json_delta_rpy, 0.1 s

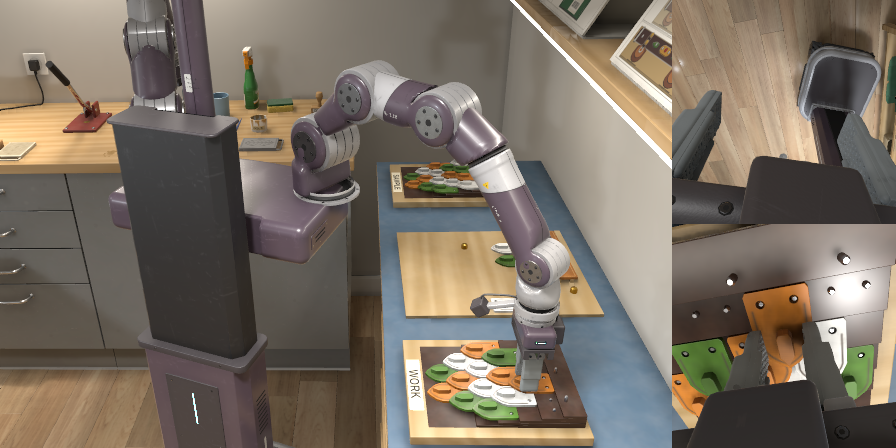R -110 -623 60, 0 0 -100, -93 -36 0, 30. L 364 377 263, 0 0 -100, 0 -100 0, 94. Base. Camera -1066 -697 849, 81 35 -47, 39 -92 -3

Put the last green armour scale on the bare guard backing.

{"right": {"position": {"x": 0.4, "y": 0.0, "z": 1.9}}, "left": {"position": {"x": 0.0, "y": -0.3, "z": 0.1}}}
